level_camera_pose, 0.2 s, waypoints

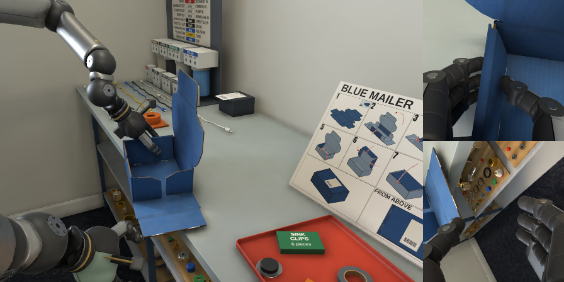R -149 457 503, 33 71 62, -11 68 -72, 66, tips 0 -45 146, 23 38 147, 0 38 147, -23 37 147. L -167 425 953, 54 81 23, 37 1 -93, 16, tips 0 15 143, 23 -17 146, 0 -18 146, -23 -19 146. Base. Camera 1265, 0 39 92, 100 0 0
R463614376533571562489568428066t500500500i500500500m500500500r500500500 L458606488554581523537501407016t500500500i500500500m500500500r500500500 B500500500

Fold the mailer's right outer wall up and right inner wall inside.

R464623379534571562490568428055t500506499i500498500m500497500r500499500 L458606488554581523537501407001t500477488i500514495m500513496r500514495
